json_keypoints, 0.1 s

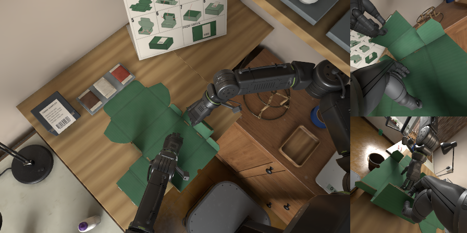R 520 -105 108, -1 -8 -100, 14 99 -8, 0, tips 14 27 91, 17 39 91, 6 37 55, -8 34 50, -18 33 45. L 515 12 14, 3 0 -100, -37 93 -1, 67, tips 12 2 104, 18 -78 105, 3 -77 105, -11 -79 102, -23 -80 90. Base. Camera 442 169 943, 17 -26 -95, -72 -69 6
{"right": {"points": [520.6, -95.4, 227.6, 518.4, -115.3, 108.9, 521.3, -95.6, 107.2], "thumb": [14.0, 26.6, 90.6], "index": [16.6, 39.1, 90.9], "middle": [5.7, 37.0, 54.9], "ring": [-8.1, 33.5, 49.5], "little": [-17.9, 33.5, 44.6]}, "left": {"points": [512.4, 12.2, 133.8, 499.2, 52.2, 13.3, 531.7, -28.4, 14.3], "thumb": [11.7, 2.1, 103.9], "index": [17.9, -78.0, 105.2], "middle": [3.3, -76.6, 104.5], "ring": [-10.6, -79.2, 102.3], "little": [-23.0, -80.3, 89.7]}, "base": [0.0, 0.0, 0.000]}

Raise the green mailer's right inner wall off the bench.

{"right": {"points": [522.6, -84.5, 227.9, 520.0, -106.8, 109.6, 522.8, -87.1, 107.5], "thumb": [15.3, 37.9, 85.1], "index": [18.5, 29.7, 83.6], "middle": [5.7, 36.9, 53.7], "ring": [-8.1, 34.5, 47.9], "little": [-17.8, 34.5, 43.0]}, "left": {"points": [513.1, 13.6, 122.4, 499.6, 53.3, 2.3, 531.3, -25.4, 2.7], "thumb": [12.5, -1.2, 105.1], "index": [17.7, -78.5, 105.2], "middle": [3.1, -77.2, 105.6], "ring": [-10.7, -79.0, 102.3], "little": [-22.9, -80.8, 89.2]}}
